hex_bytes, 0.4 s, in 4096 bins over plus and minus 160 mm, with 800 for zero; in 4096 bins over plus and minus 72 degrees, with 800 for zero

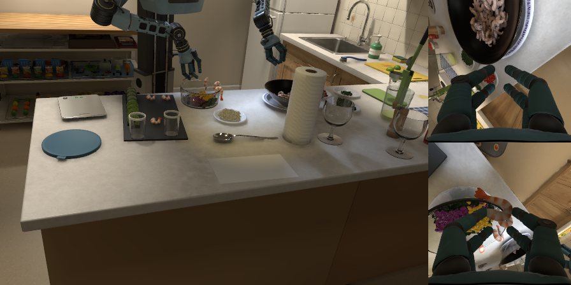R -41 547 1677, 40 88 24, 31 -38 87, 36, tips 19 -26 131, 19 27 131, -19 20 130, -19 -20 130. L 376 497 1846, 49 81 -32, -66 58 47, 15, tips 19 16 131, 19 -15 131, -19 -16 131, -19 15 131. Base. Camera 1570, 4 47 88, 100 -9 0

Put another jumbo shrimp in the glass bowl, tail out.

8177A78B18067FB7FACEF800800800800800800800800800800800800800800800800800800DE5800800800800800800800800800800800800800800800
